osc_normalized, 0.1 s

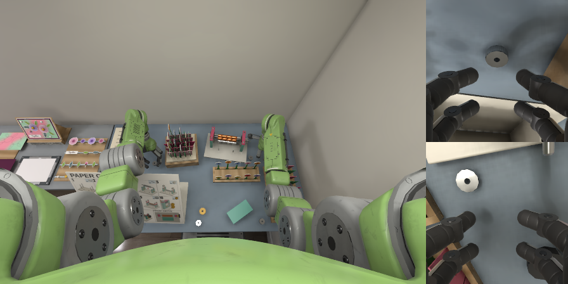R 485 -260 49, -3 -7 -100, 96 -29 -1, 40, tips 18 -28 147, 18 28 146, -18 28 146, -18 -28 146. L 425 309 47, -46 -9 -88, 18 -98 0, 36, tips 18 26 146, 18 -26 147, -18 -26 147, -18 26 147. Base. Head 0 62. Camera 98 1 891, 47 0 -88, 0 -100 0

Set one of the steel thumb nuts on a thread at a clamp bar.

[0.000, 0.000, -0.002, 0.000, 0.000, 0.000, 0.37, 0.000, 0.000, 0.000, 0.000, 0.000, 0.000, 0.000, 0.000, 0.000, 0.000, 0.000, 0.000, 0.000, 0.001, -0.003, 0.000, 0.000, 0.000, 0.44, 0.000, 0.000, 0.000, 0.000, 0.000, 0.000, 0.000, 0.000, 0.000, 0.000, 0.000, 0.000, 0.000, 0.000, 0.000, 0.000, 0.000]
